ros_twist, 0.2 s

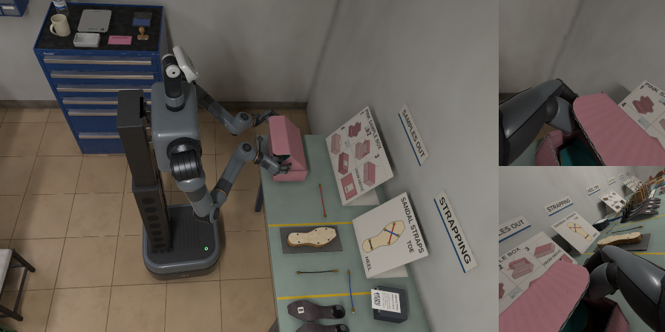R 541 -27 139, 88 26 -40, 29 -96 1, 0, tips 17 39 123, 24 56 125, 6 54 124, -14 43 56. L 562 223 140, 84 -38 -39, -42 -91 -1, 0, tips 18 -39 123, 24 -56 126, 6 -54 125, -13 -51 120. Base. Camera 80 -969 1543, 16 55 -82, 98 -15 9

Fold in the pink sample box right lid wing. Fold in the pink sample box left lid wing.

right_twist: {linear: {x: 0.000, y: 0.000, z: 0.000}, angular: {x: 0.00, y: 0.00, z: 0.00}}
right_gripper: {position: 0.000}
right_thumb: {thumb_x: 0.000, thumb_y: 0.000, thumb_z: 0.000}
right_index: {index_x: 0.000, index_y: 0.000, index_z: 0.000}
right_middle: {middle_x: 0.000, middle_y: 0.000, middle_z: 0.000}
right_ring: {ring_x: 0.000, ring_y: 0.000, ring_z: 0.000}
left_twist: {linear: {x: 0.000, y: 0.000, z: 0.000}, angular: {x: 0.00, y: 0.00, z: 0.00}}
left_gripper: {position: 0.000}
left_thumb: {thumb_x: -0.006, thumb_y: 0.029, thumb_z: 0.008}
left_index: {index_x: 0.004, index_y: -0.022, index_z: 0.008}
left_middle: {middle_x: 0.000, middle_y: -0.011, middle_z: 0.005}
left_ring: {ring_x: 0.000, ring_y: 0.000, ring_z: 0.000}
cmd_vel: {linear: {x: 0.000, y: 0.000}, angular: {z: 0.00}}
